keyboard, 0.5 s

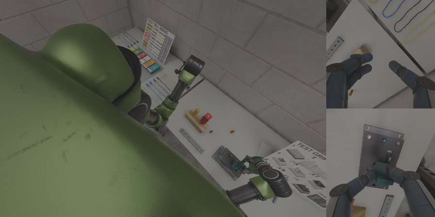R 485 754 -24, -3 100 -2, -52 -3 -85, 8, tips 0 -15 144, 12 -2 142, -12 23 147. L 151 588 461, 0 100 0, 15 0 99, 29, tips 0 24 145, 12 -22 146, -12 -23 147. Base. Camera 888, 0 90 43, 100 0 0

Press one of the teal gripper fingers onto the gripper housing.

R> d16 f9 s11 k1 e1 j3 x8
